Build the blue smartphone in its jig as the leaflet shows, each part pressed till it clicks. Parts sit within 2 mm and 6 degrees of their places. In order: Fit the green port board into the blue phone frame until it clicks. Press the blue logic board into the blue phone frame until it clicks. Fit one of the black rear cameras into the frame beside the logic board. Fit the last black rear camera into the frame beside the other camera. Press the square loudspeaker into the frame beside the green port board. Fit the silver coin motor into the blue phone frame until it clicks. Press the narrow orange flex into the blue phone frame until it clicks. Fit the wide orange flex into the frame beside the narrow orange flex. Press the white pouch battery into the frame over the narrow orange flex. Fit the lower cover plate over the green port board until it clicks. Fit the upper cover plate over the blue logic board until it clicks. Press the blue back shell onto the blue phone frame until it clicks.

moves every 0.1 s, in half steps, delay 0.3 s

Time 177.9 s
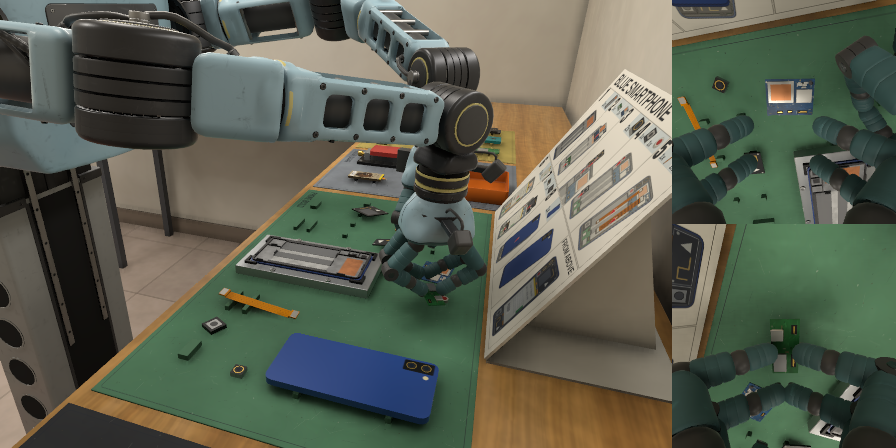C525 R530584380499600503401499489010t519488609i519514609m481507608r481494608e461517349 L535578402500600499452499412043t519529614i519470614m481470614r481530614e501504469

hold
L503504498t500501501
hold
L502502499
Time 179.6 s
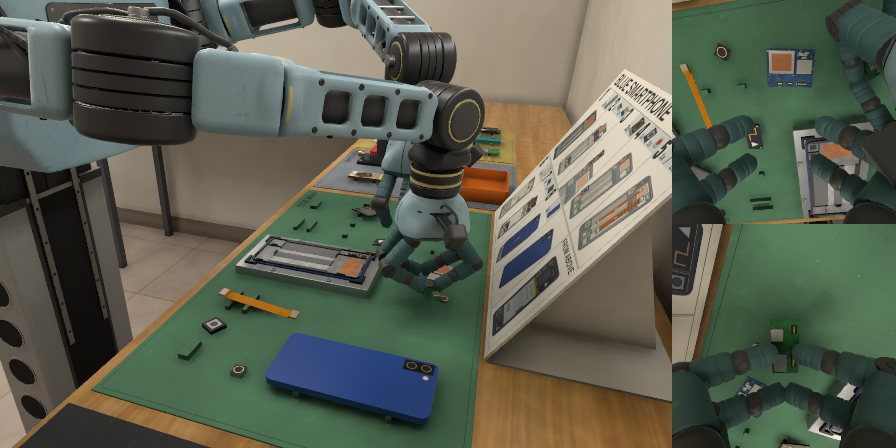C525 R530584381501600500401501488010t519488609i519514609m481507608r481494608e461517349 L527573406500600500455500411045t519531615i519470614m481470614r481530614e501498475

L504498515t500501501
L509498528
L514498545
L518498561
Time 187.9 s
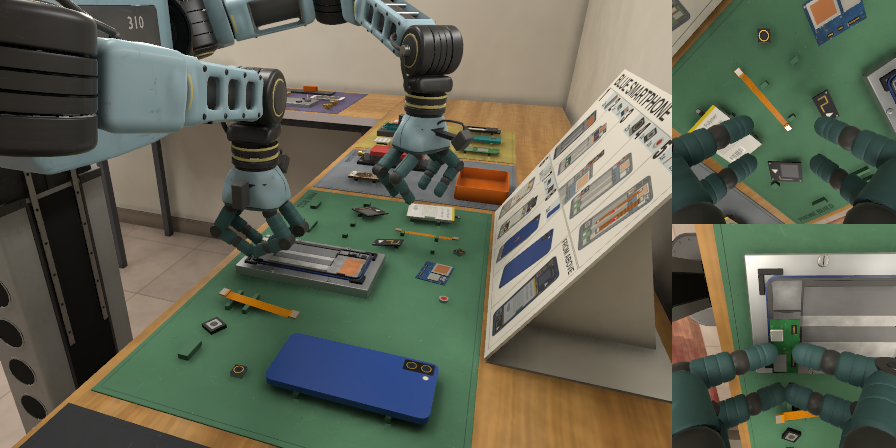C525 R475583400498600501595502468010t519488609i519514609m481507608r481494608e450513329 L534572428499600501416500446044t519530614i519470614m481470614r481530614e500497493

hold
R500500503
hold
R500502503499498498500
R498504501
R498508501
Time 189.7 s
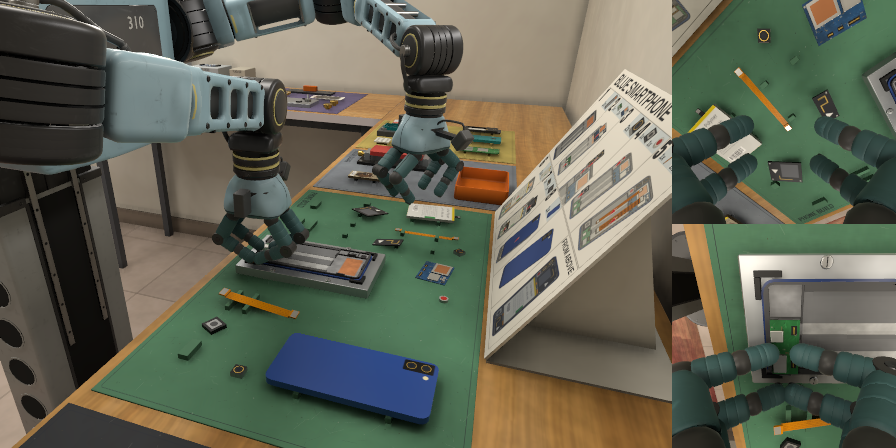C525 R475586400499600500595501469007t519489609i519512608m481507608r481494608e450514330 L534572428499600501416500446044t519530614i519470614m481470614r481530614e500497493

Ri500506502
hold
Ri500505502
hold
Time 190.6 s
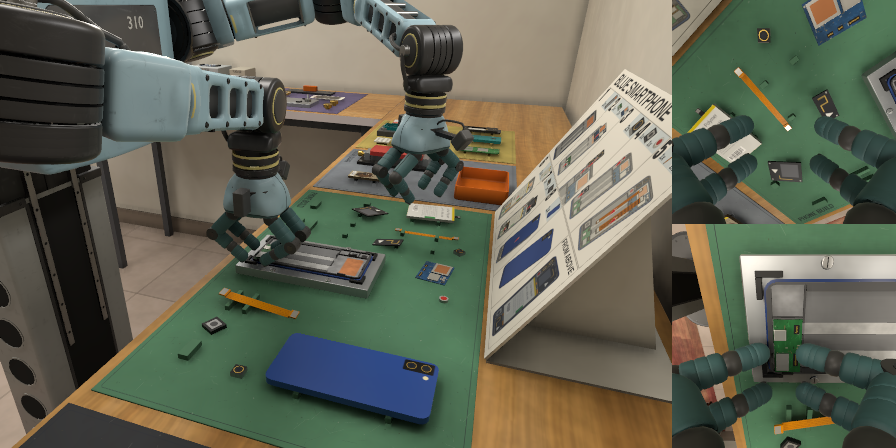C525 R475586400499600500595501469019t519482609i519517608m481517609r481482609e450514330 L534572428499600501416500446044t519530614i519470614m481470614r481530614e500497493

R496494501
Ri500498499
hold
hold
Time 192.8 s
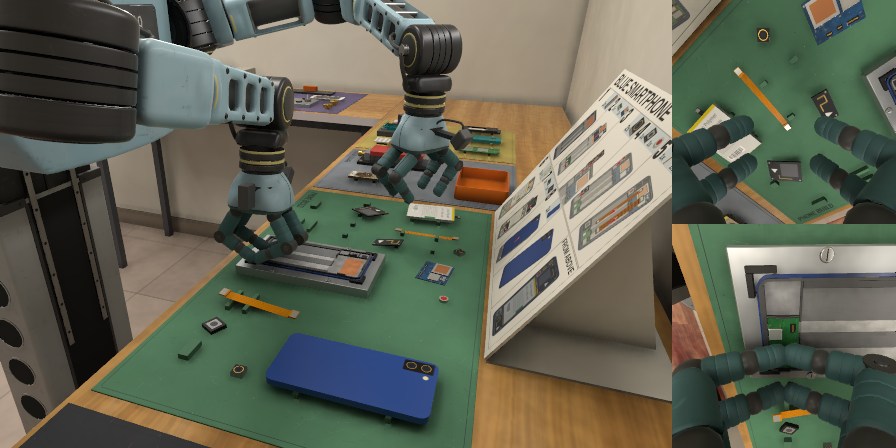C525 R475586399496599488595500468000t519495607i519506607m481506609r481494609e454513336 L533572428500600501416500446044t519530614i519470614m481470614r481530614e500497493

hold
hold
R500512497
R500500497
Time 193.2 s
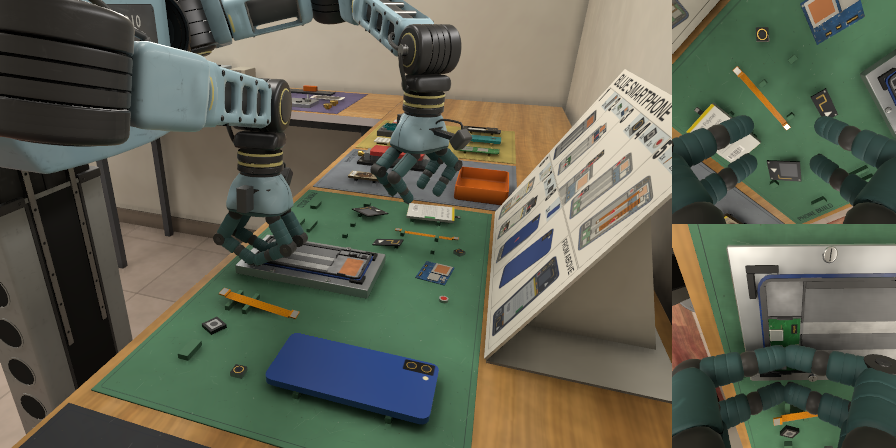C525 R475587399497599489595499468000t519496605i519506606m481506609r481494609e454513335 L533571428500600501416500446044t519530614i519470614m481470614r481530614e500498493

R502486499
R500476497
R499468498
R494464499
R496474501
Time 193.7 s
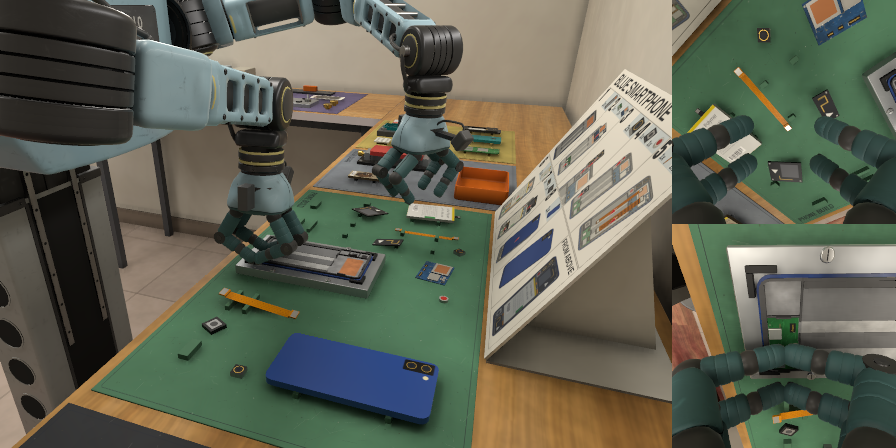C525 R476586399496599488595500468000t519495608i519506608m481506609r481494609e454513335 L534572428499600501416500446044t519530614i519470614m481470614r481530614e500498493

hold
hold
Rt500502499i500497498m500497498r500503498
R497500500t500501499m500498498r500502498
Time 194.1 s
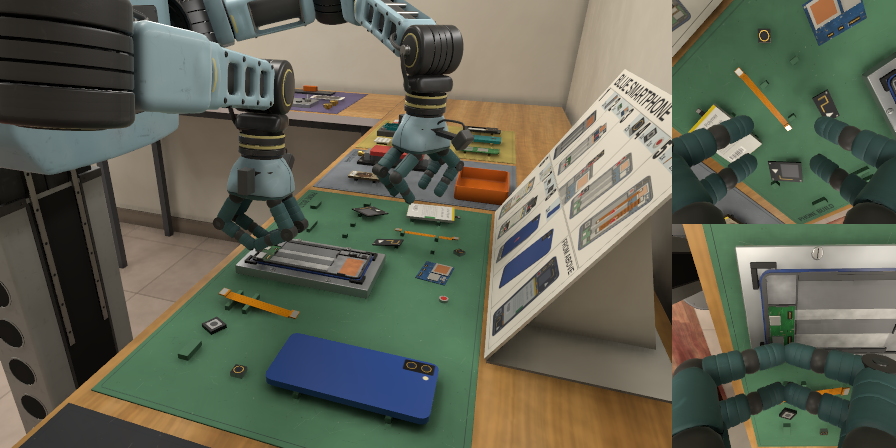C525 R476580399496599487595500468000t519495609i519507609m481506609r481494609e454510335 L534572428499600501416500446044t519530614i519470614m481470614r481530614e500497494

Ri500498498
hold
R498496494500512497500t500500499i500499498m500499499r500501499 L498496494500496500500
R497486482502530496500t500495500i500503499m500504500r500496500 L500490483500488500500
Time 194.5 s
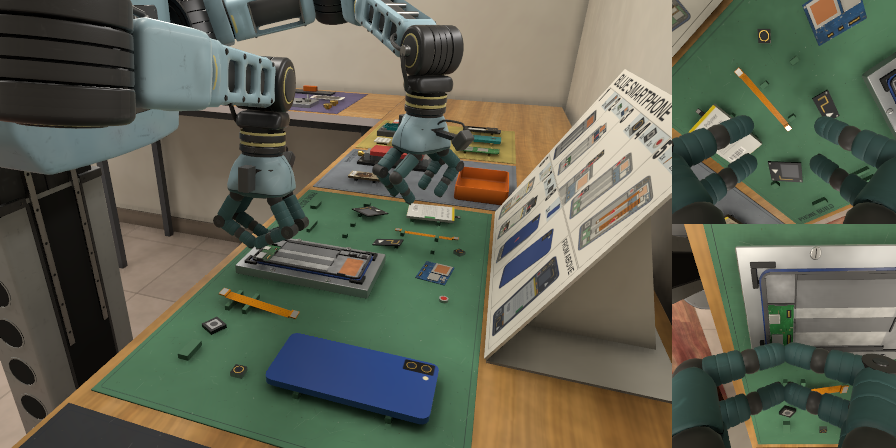C525 R476580399495599487595500468000t519495609i519507609m481506609r481494609e454510335 L534572428499600501416500446044t519530614i519470614m481470614r481530614e500497493

R494480459502552493500t500490500i500508500m500509500r500491500 L502490463499478498500
R492476429503574490500t500490500i500509500m500510500r500490500 L504496439499468498500
R489482398503586488500r500493500e424486419 L508508414499464498500
R487488372504592489500t500497500 L511524394500462500500
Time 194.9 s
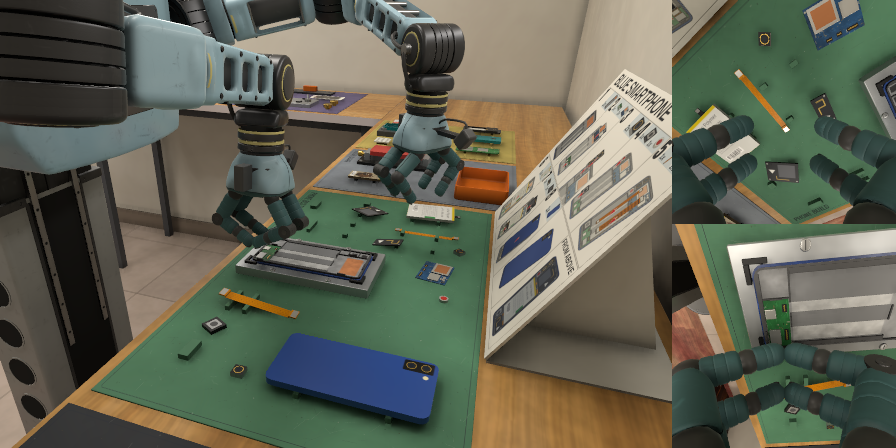C525 R476579397496599488591499458000t519492609i519509609m481508609r481492609e453510334 L534571426499600501418500442044t519530614i519470614m481470614r481530614e500497492

R486498358506594491500m500501500 L511536394500462497500
R485510354504594492500t500501500i500499500 L507546410499460498500
R485520364504594492500i500499500m500499500 L506544435498464497500
R485528384504594495500r500501500 L504538462498468497500
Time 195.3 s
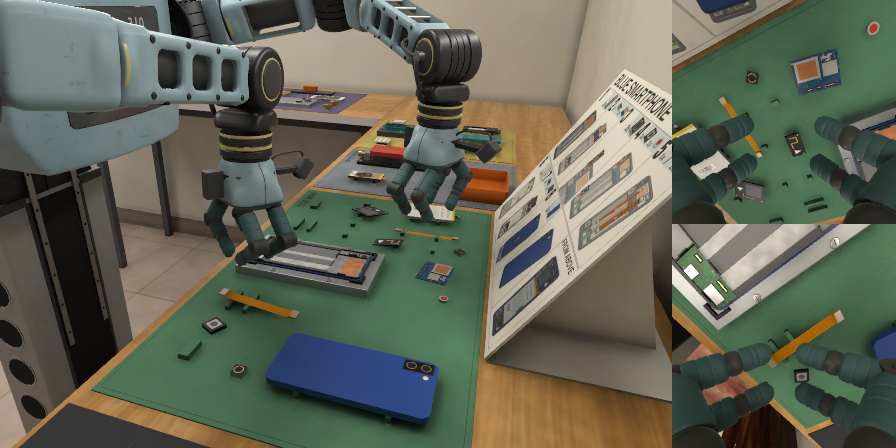C525 R474576379498600493556496418017t519483609i519516609m481517609r481484609e440508320 L536573411499600501433500426044t519530614i519470614m481470614r481530614e501500479

R490530413505586496500e425512474 L501526482498478497500
R493530440503574498500 L501516494499488498500
R496524468503552498500
R498514487502528499500
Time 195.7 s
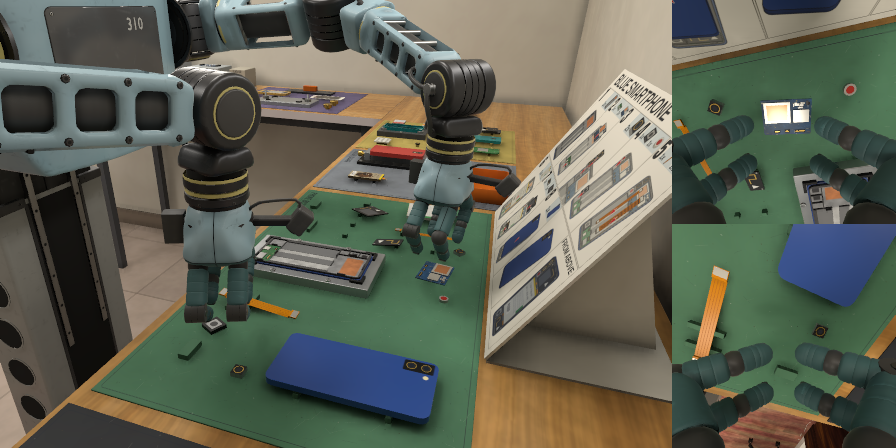C525 R472579355499600498501498400015t519484609i519516609m481516609r481484609e418511307 L537581399500600501451500413044t519530614i519470614m481470614r481530614e500507464

hold
hold
hold
hold
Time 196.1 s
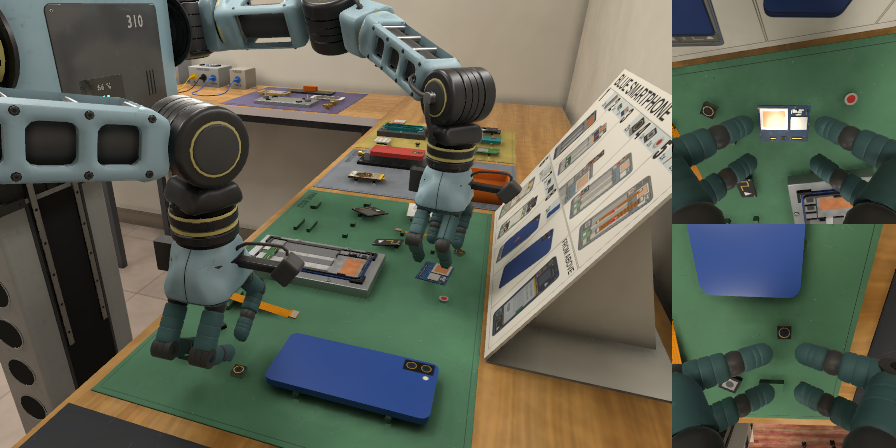C525 R472583349500600501472501404015t519485609i519516609m481516609r481484609e411512305 L537582398500600500454500411044t519530614i519470614m481470614r481530614e500508462

hold
R500498503 L498498504
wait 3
L497516502
L497530502
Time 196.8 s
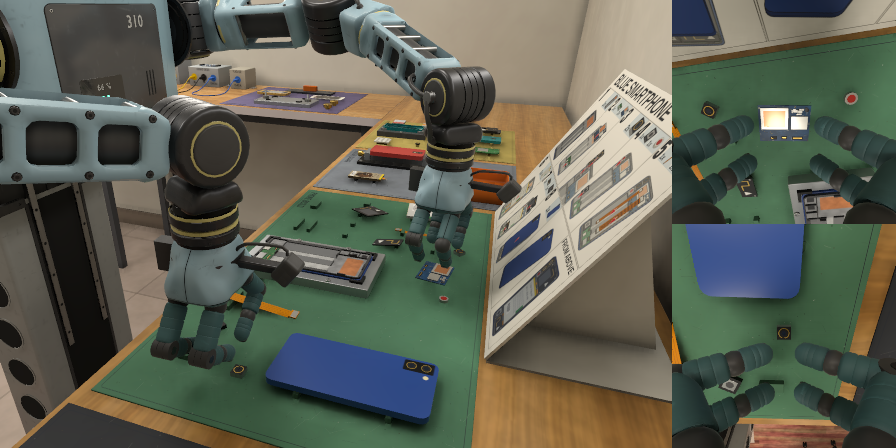C525 R472583349500600501471501404015t519485609i519516609m481516609r481485609e411512305 L538582399500600500454500411044t519530614i519470614m481470614r481530614e500507463

L497536502
L498528501
L497520502
L498514504
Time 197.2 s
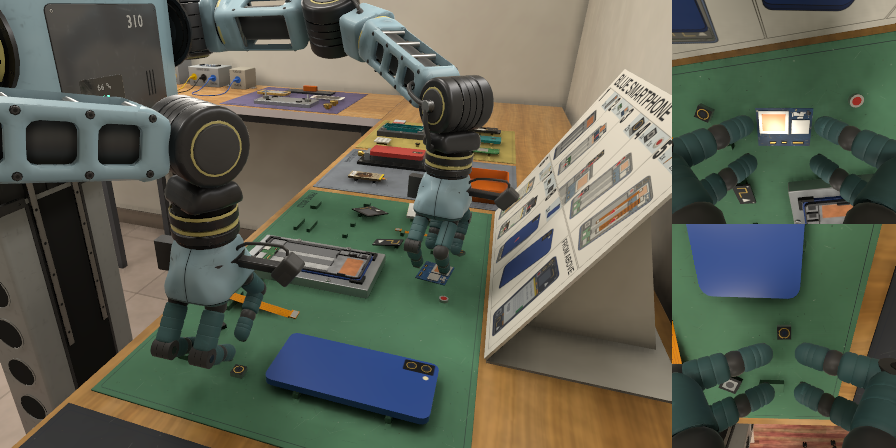C525 R472583349500600501471501404015t519485609i519516609m481516609r481485609e411512305 L537585399500600500454500411044t519530614i519470614m481470614r481530614e500509462

L498510504
L500508503
hold
Lr500501500
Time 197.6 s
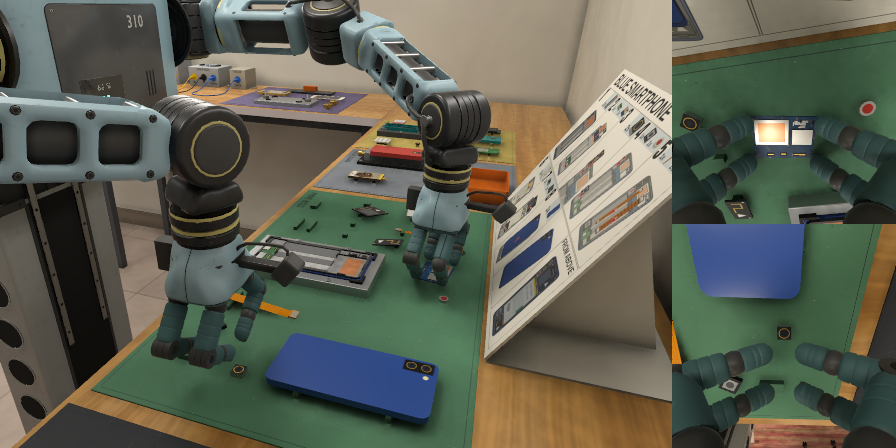C525 R472583349500600501471501404015t519485609i519516609m481516609r481485609e411512305 L537589399500600500454500411044t519530614i519470614m481470614r481530614e500511462

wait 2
L498508501t500496497i500504497m500504497r500496497
L498510501
Lt500497497i500503497m500503497r500497497
Lt500501500i500501500m500503497r500497497
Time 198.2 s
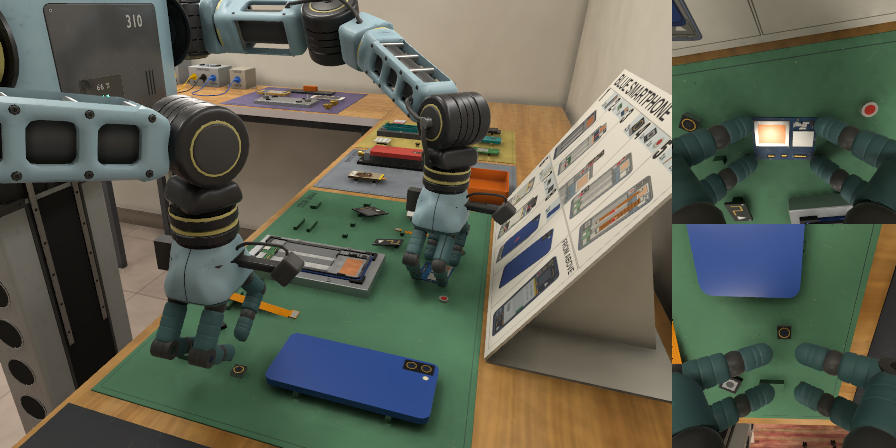C525 R472583349500600501471501404015t519485609i519516609m481516609r481485609e411512305 L537590399500600500454500411044t519530614i519470614m481470614r481530614e500512462

Lt500499500i500501500m500501500r500499500
Lt500498499i500504499m500504499r500496499
Lt500496498i500506498m500505498r500495498
hold
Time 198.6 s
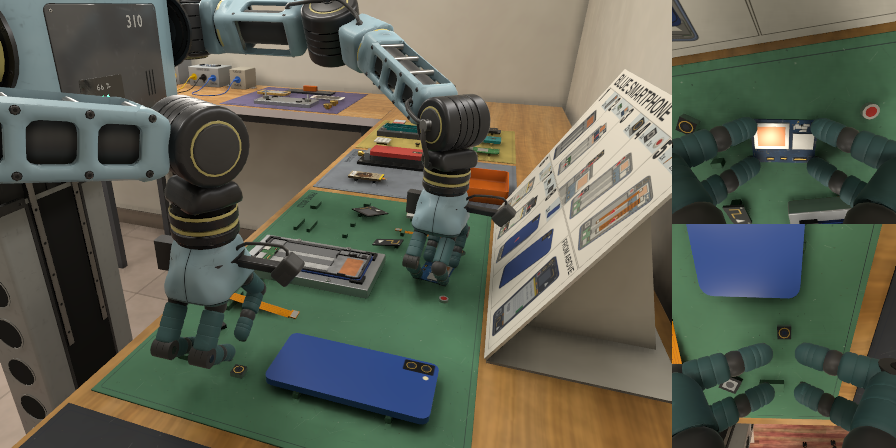C525 R472583349500600501471501404015t519485609i519516609m481516609r481485609e411512305 L537590399500600500454500411038t519527611i519473612m481473611r481527611e499512461

hold
Li500505498
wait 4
L498496504
L498488504
L498480504
R498498504 L497474502
L486468501500498500500
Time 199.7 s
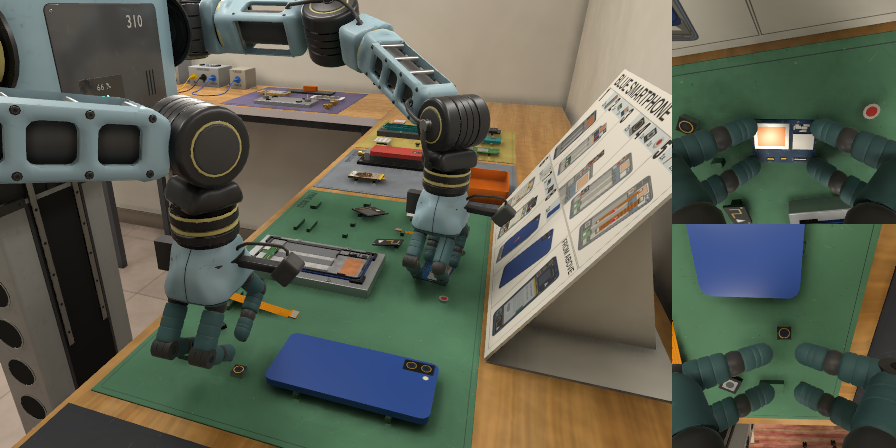C525 R472583349500600501471501404015t519485609i519516609m481516609r481485609e411512305 L537590399500600500454500411038t519527611i519473611m481473611r481527611e499512461

L473464500500494500500
L452460499500492500500
L432460496500490500500
L412466493500490500500
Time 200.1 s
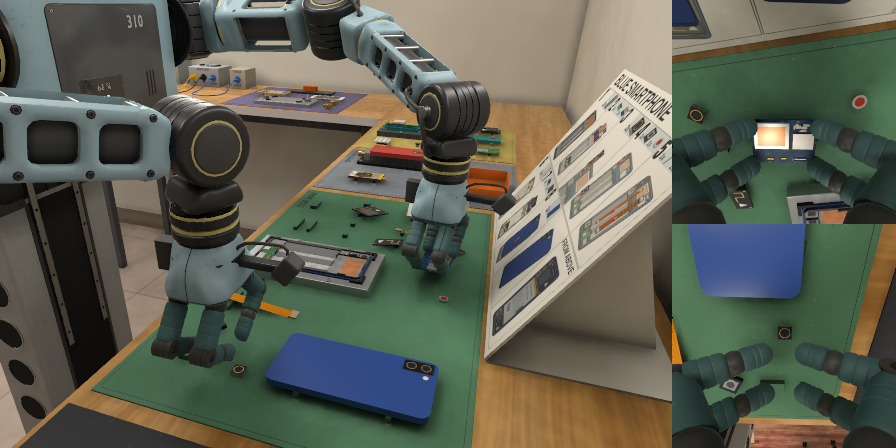C525 R472583349500600501471501404015t519485609i519516609m481516609r481485609e411512305 L536586399500600500454500411038t519527611i519473611m481473611r481527611e500509463

L400474493498488501500e497460510
L400486493500488503500e494464505
L406496495500488503500
L424508495501490502500
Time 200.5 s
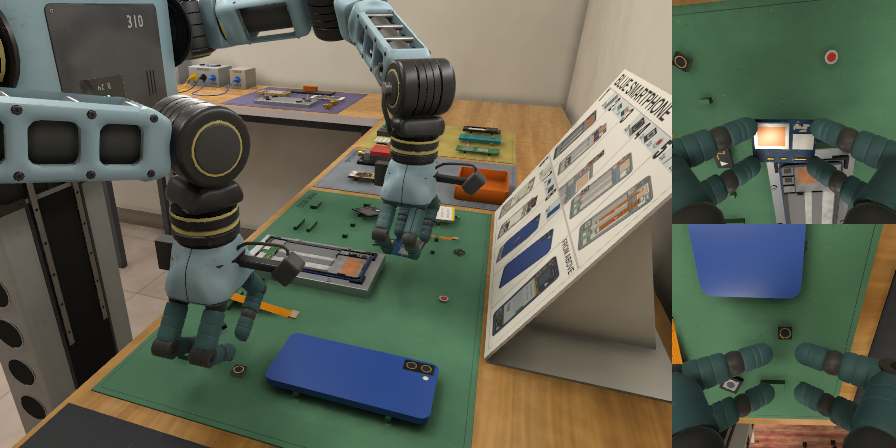C525 R472583349500600501471501404015t519485609i519516609m481516609r481485609e411512305 L524579397501600500460501408038t519527611i519473611m481473611r481527611e500502467

L443516498501492502500
L469520498
L486522501
L494518502
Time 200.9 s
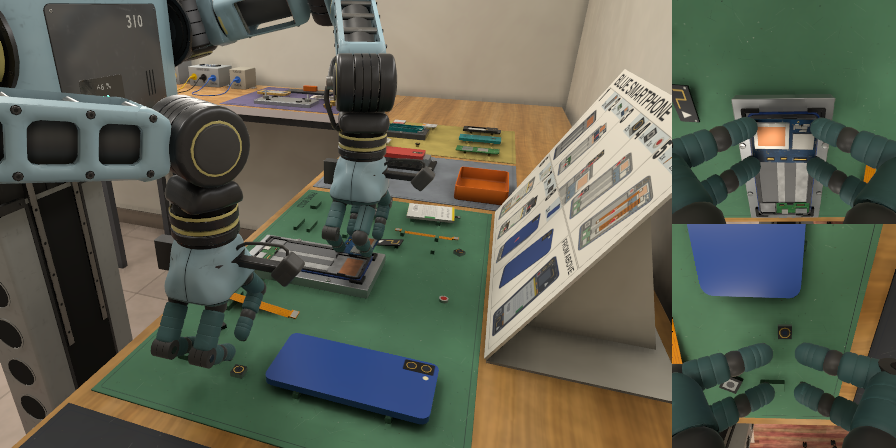C525 R472583349500600501471501404015t519485609i519516609m481516609r481485609e411512305 L508579396501600500466500406038t519527611i519473611m481473611r481527611e499497467

L497514502
hold
hold
L500500503
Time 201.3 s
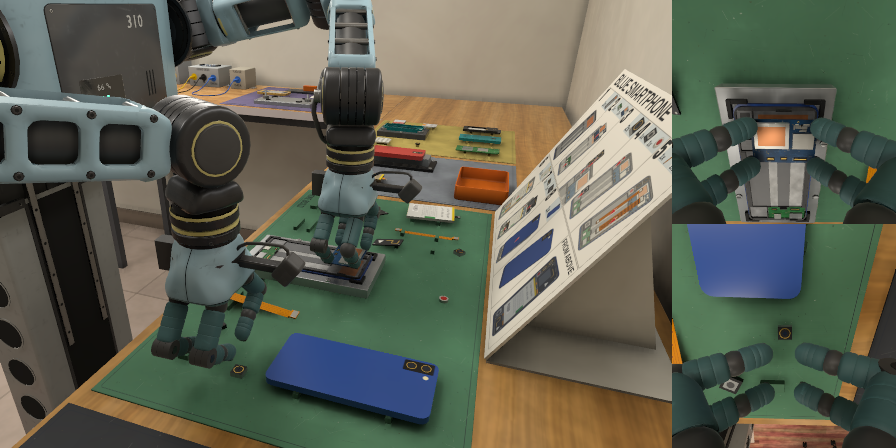C525 R472583349500600501471501404015t519485609i519516609m481516609r481485609e411512305 L506582395500600500468500405038t519527611i519473611m481473611r481527611e499498466

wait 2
R500510500497502500500 L500502503499498498500
R502520499 L501504502
R501524502 L501508502
R501522502 L500512503
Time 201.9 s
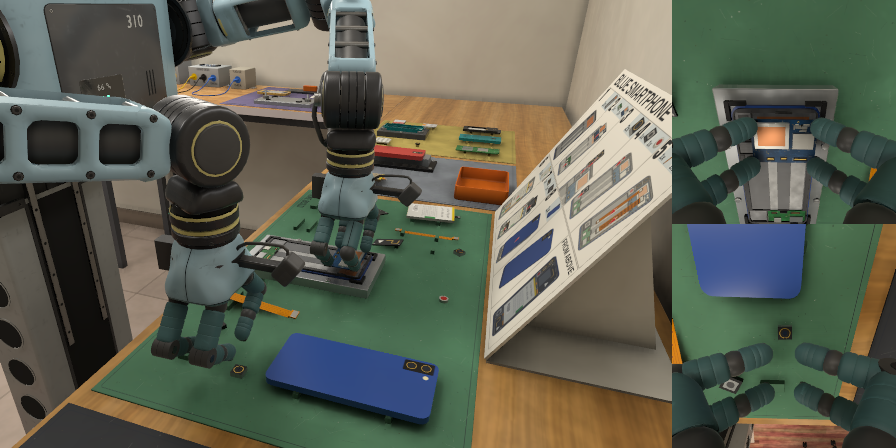C525 R472583349500600501471501404015t519485609i519516609m481516609r481485609e411512305 L506583395500600500468500405038t519527611i519473611m481473611r481527611e499498466

R500518503 L500510503
R498514501 L500506503
R498510501
R498508501
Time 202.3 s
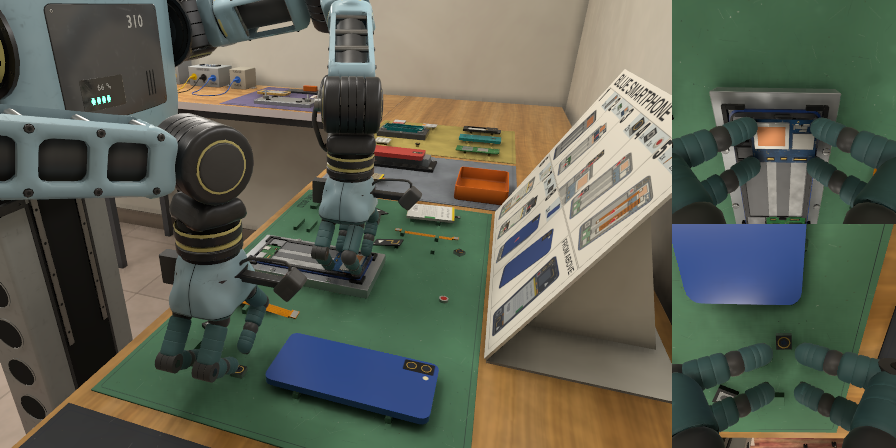C525 R472587349500600500471500404015t519485609i519516609m481516609r481485609e412514305 L506585395501600500468500405038t519527611i519473611m481473611r481527611e499499466

R500506503
hold
hold
hold
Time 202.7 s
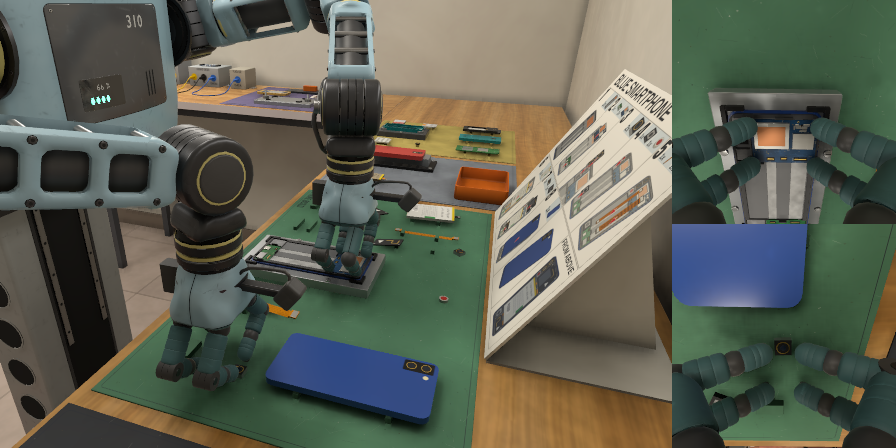C525 R472590349500600500471500404015t519485609i519516609m481516609r481485609e413514305 L506585395501600500468500405038t519527611i519473611m481473611r481527611e499499465

Rt500505500i500495500m500495500r500505500 Lt500497499i500504499m500504499r500496499
Lt500499500i500501500m500501500r500499500
Rt500505500m500495500r500505500 L498500501t500501501i500499501m500499501r500501501
Rt500505500i500495500m500495500r500505500 Lt500502502i500497502m500497502r500502502
Rt500505500i500495500m500495500r500505500 Lt500503503i500496503m500496503r500503503
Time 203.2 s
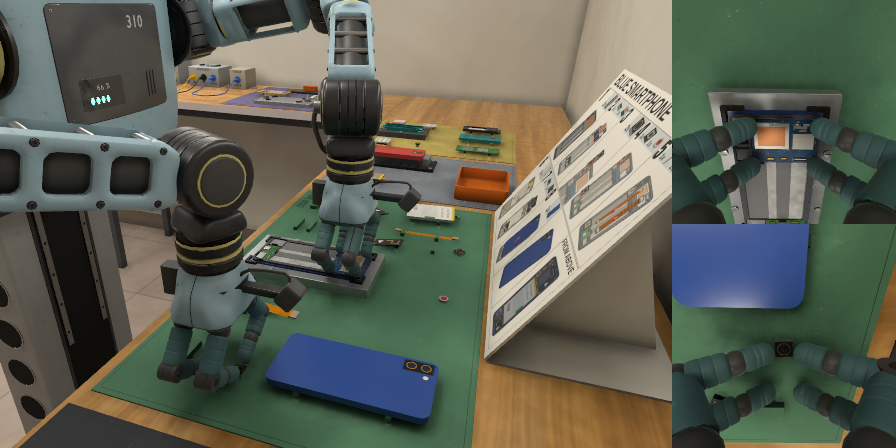C525 R472590349500600500471500404011t519487609i519514609m481514609r481486609e413515305 L506585395501600500468500405038t519527611i519473611m481473611r481527611e499499465

Rt500505500m500495500r500505500
Rt500500499i500500499m500495500r500504500 Lt500503502
Rt500502497i500496496m500498498r500502498 Li500497502m500496502r500503501
Rt500504496i500493495m500496496r500504496 Lm500496502r500504501
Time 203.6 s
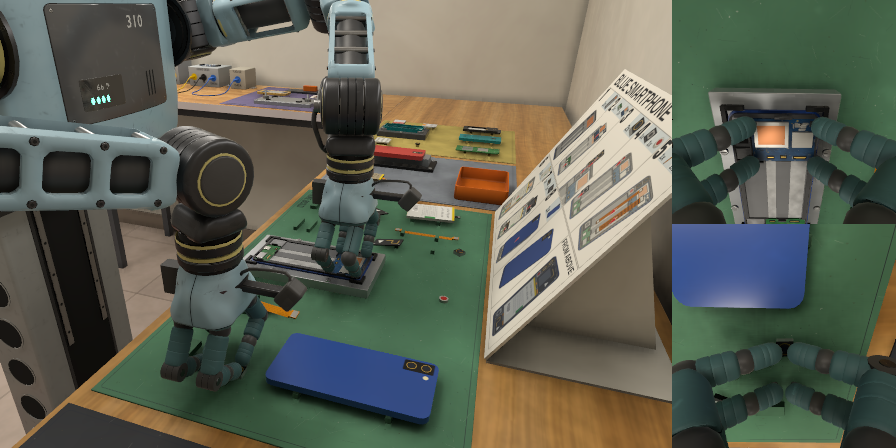C525 R472590349500600500471500404003t519491610i519510610m481508609r481492609e413515305 L506585395501600500468500405040t519528613i519471613m481472613r481527613e499499465

Rt500506496i500491494m500494494r500506494 Li500497502m500495503r500504502
L498504504500500500500i500497502r500502501
Li500497502m500495503
Lr500499500
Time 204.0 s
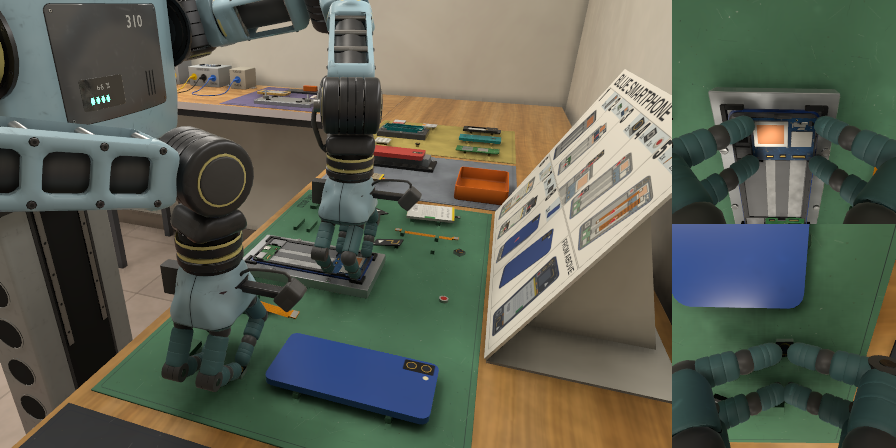C525 R472590349500600500471500404003t519491609i519510609m481506609r481494609e413515305 L506585395501600500468500405044t519530614i519470614m481471613r481529613e499499465

Lm500494503
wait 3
Lm500493503
L501504504
L501500504
